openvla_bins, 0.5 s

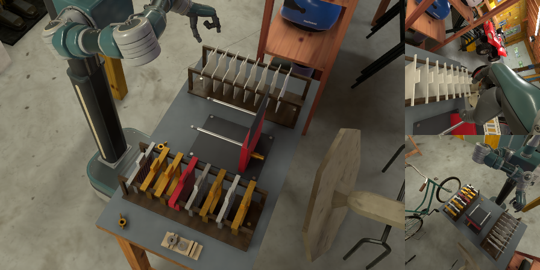R 22 -353 1345, 29 74 61, 85 -49 18, 41, tips 15 8 124, 15 85 125, 6 43 74, -10 40 66, -21 39 59. Base. Camera 2048, 0 -57 -82

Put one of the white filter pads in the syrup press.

125 125 205 95 87 47 114 128 128 128 128 128 128 128 128 128 128 128 128 128 128 128 128 128 128
